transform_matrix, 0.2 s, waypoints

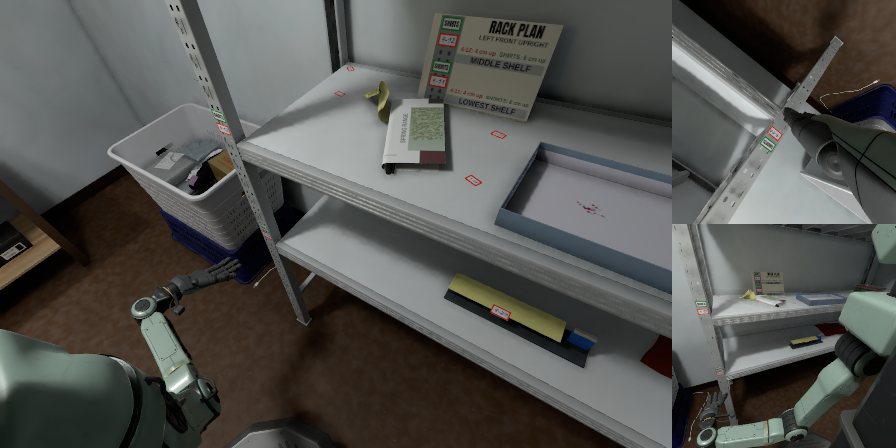R 299 577 130, 83 27 49, 47 15 -87, 35, tips 69 124 89, 35 172 116, 6 184 122, -22 173 116. Camera 282 -243 962, 34 58 -74, 80 -60 -11
matrix: 0.312 0.471 0.825 0.299 -0.950 0.153 0.272 0.577 0.002 -0.869 0.495 0.130; gripper: 0.035; thumb: 0.069 0.124 0.089; index: 0.035 0.172 0.116; middle: 0.006 0.184 0.122; ring: -0.022 0.173 0.116

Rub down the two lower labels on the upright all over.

done
